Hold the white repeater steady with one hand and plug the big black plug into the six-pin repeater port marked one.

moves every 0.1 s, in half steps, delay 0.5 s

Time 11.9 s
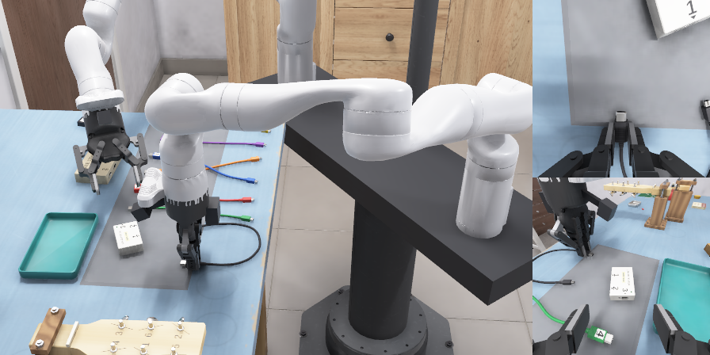C536 R422701524526553419405500469071e421612649 L461714488500600500505500600014e534626460

R504508488 L453504542501472498500
R504508488 L451514535500474497500
R503508490 L463522524500482500500
R501506493 L477522512499488502500
R501502496 L492516501
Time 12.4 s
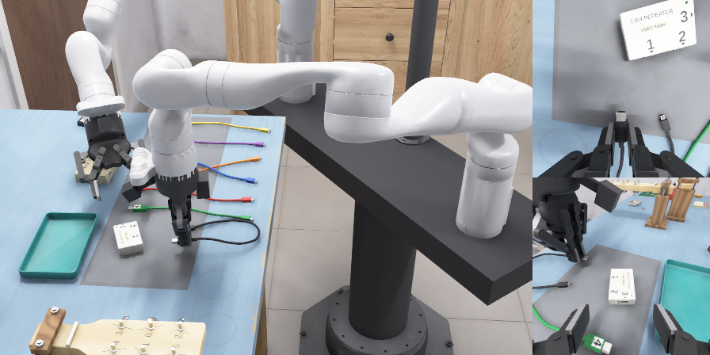C536 R423703521527553419405500469071e421614646 L455709499501600500489500599014e527623468

L496506502
hold
hold
hold
hold
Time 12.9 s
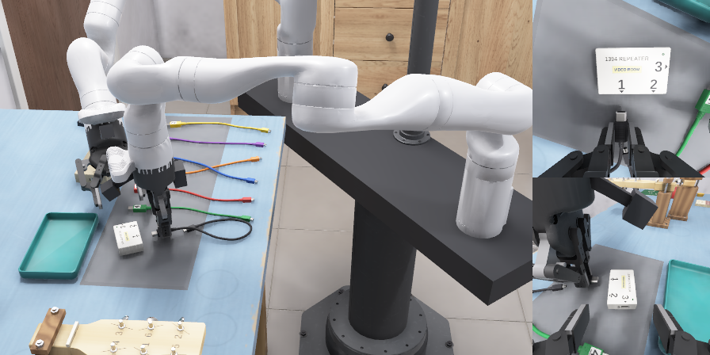C536 R424705518527553419405500469071e420616644 L445713507503600500468501595014e516628480

R502510491 L498500499
R507520482 L497500497501500498500
R511530473e500522469 L493502497503500500500
R510532469e499524466 L491502498
R511530473e499526473 L493500497
R507522482e498520483 L496500499
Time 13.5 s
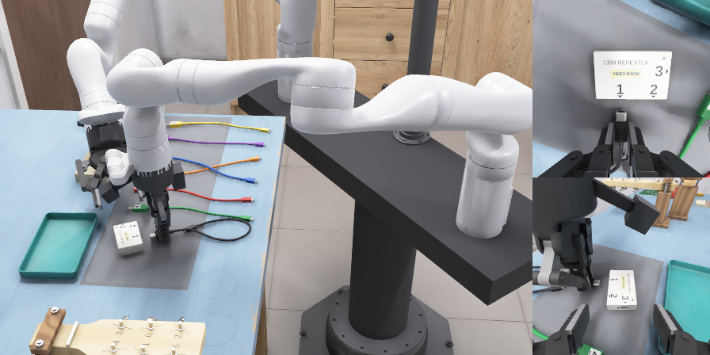C536 R424705518526553419405500469071e420616644 L445713507502600500469501595014e516628480

R502510491e499510492 L498502499
R500502497e500502497
hold
R500500500500500500460
R500500500500500500460
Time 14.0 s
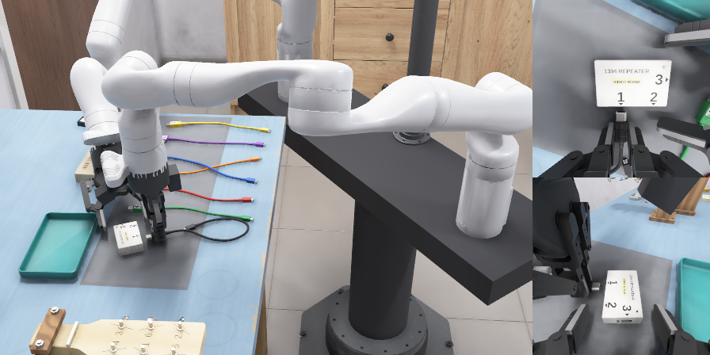C536 R427713511527553419405500468071e420622637 L443713506502600501469499595014e516629480

R500500500500500500460
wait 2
R500500500500500500460
R500500500500500500460
R500500500500500500490
R500500500500500500490
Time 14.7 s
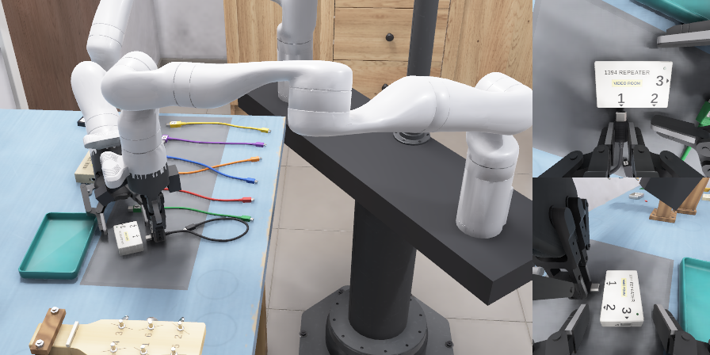C536 R427714510527553419405500469068e420623636 L443713506502600501469499595014e515630480

R500500500500500500490
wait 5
L495500496
L491500495498502499500
L490500497
L493500499
R503500500 L493500497
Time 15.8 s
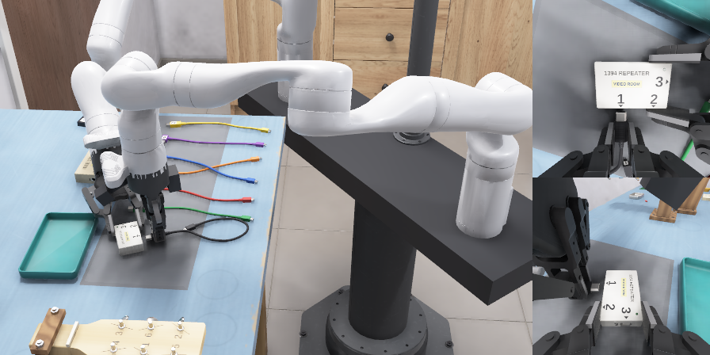C536 R427714510527553419405500469044e420623636 L443713506502600501469499595014e515630480

R506500499501498498500 L494500498
R511500499501496498500 L493500497
R517500498501494498500 L489500494500500503500
R525500497500490497500 L488498493499498504500
R535500498501484496500 L484498492
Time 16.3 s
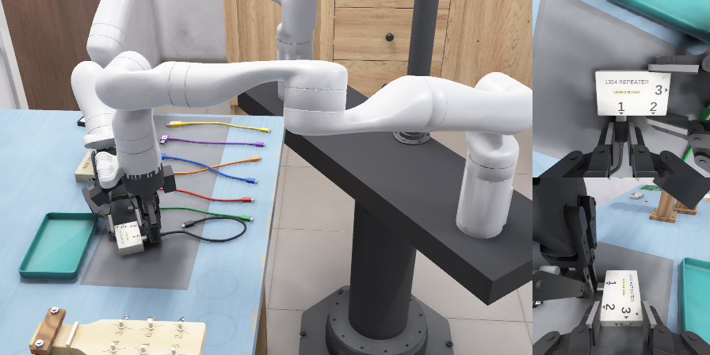C536 R427714510526553419405500469044e420623636 L440713505503600501469500595014e514631483

R544500500499480494500 L480498489498498506500
R552502499501478493500 L477496487e498508499
L480496489
hold
R555504499
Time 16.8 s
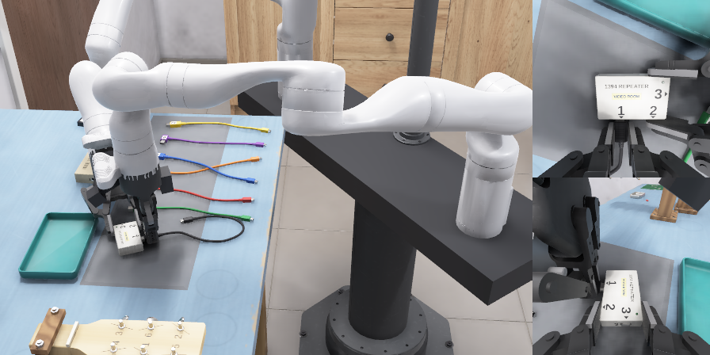C536 R426714510529553420406500466044e420623634 L439713505503600501469500595014e513631484

L484496492
hold
R545504498499490494500 L487496494
R530504498500496497500 L494498498500498503500
R514502499501502498500 L500498500500500500500
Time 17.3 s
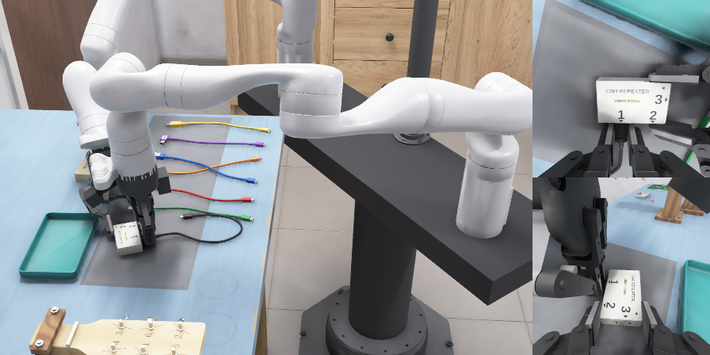C536 R426713510531553421407500463045e420623633 L438713504503600501469500595014e512633484

R498502499500506500500 L503500503
R490502500500506500500 L502500504500500500500
hold
L503500503
hold
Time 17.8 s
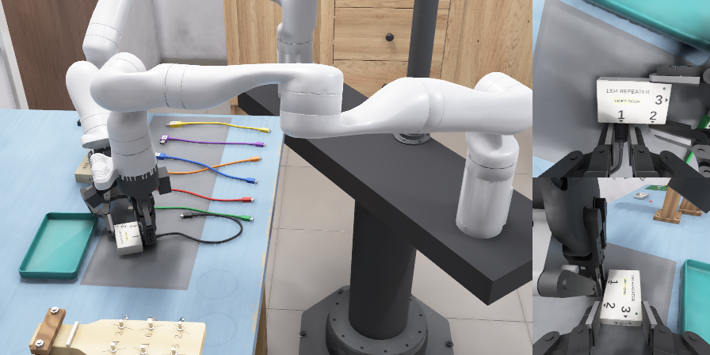C536 R427713510529553420406500466045e420623634 L439713504503600501469500595014e512633484

hold
R494500501 L502500501
R497500500500500500512 L500500500500500500510
R500500500
hold
hold
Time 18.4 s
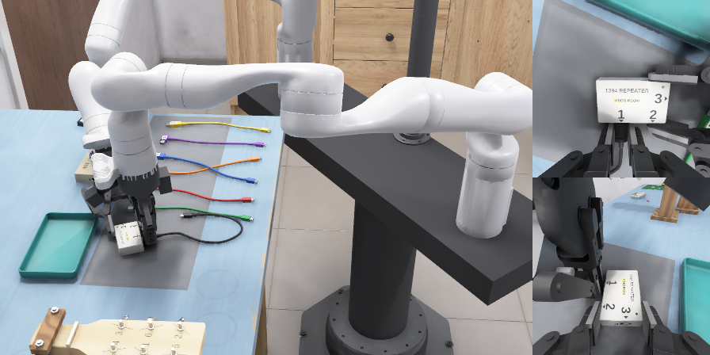C536 R427714510528553420406501467044e420623635 L439713504503600500469500595014e513632484

hold
hold
L498498499
R497490507 L502484501
R493476518 L506466502
R488462531 L513444506
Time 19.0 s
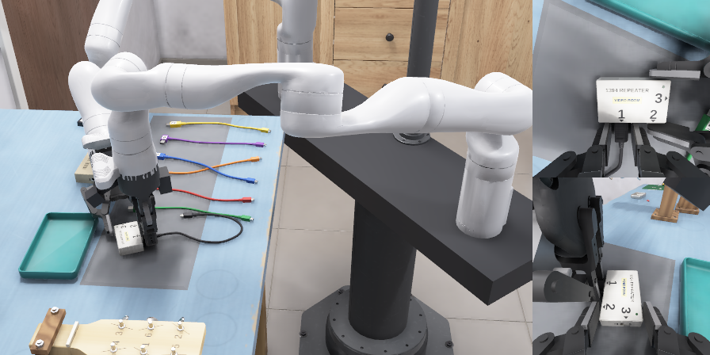C536 R427714510528553420406501467056e420623635 L439713504503600500469500595024e513632484

R487454538 L523436506
R483450543 L529430508
R485448544 L532430511
R485450544 L528440510e519468495
R483452543 L521456506
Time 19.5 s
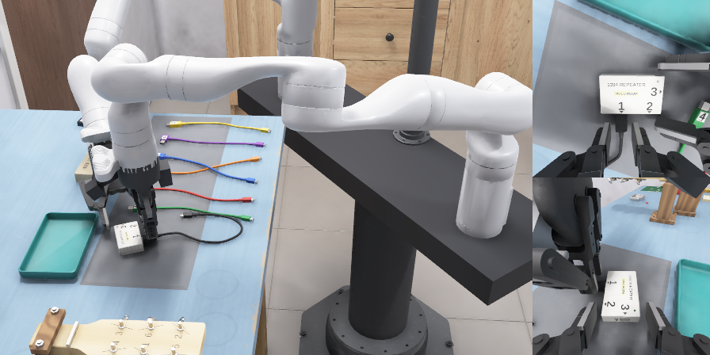C536 R425709514528553420405501467056e420619639 L440706505503600500469500595024e514628484

R485458537 L512476502
R490470528
R496484515
hold
hold
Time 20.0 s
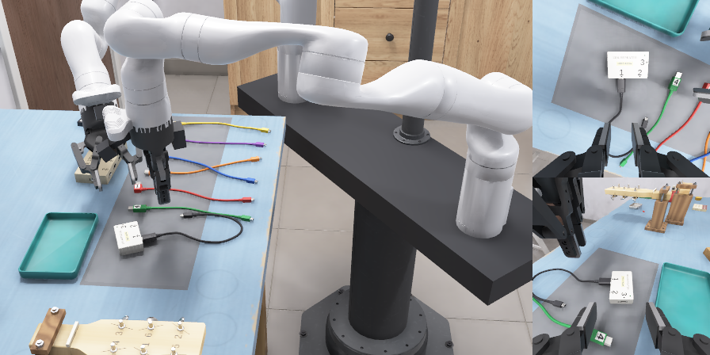C536 R421696525528553420405500468056e423609648 L447690507502600500469500595024e520618482

hold
R500500500
hold
hold
hold
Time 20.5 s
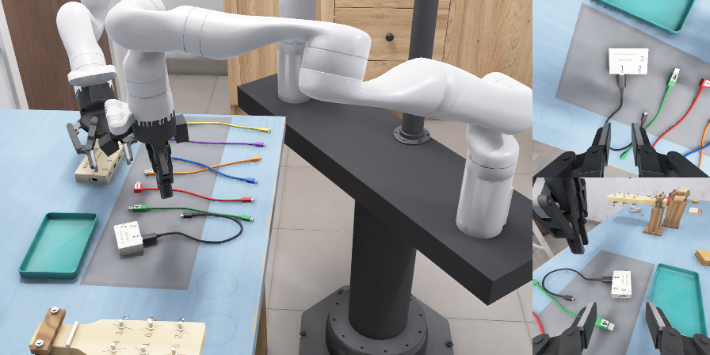C536 R420690530528553420406501467056e426604653 L448688507503600500469500595024e520616483

hold
hold
hold
hold
hold
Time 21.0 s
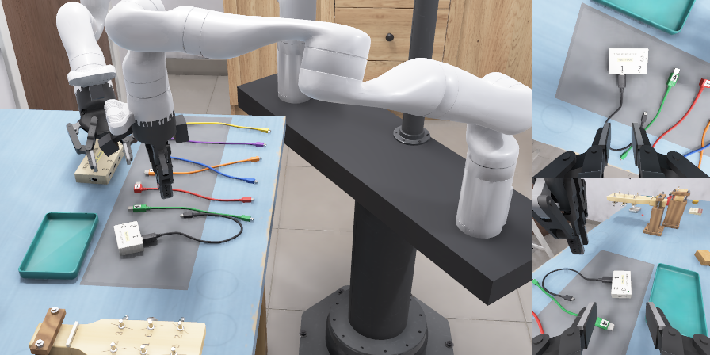C536 R420690530528553420406501467056e425604653 L448688507503600500469500595024e520616483

hold
hold
hold
hold
hold
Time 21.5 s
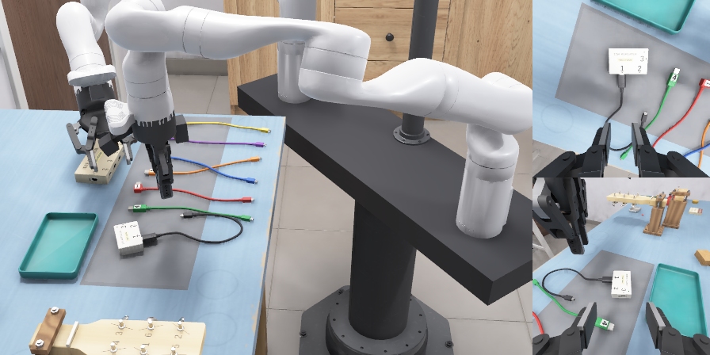C536 R420690530528553420406501467056e425604653 L448688507503600500469500595024e520616483

done
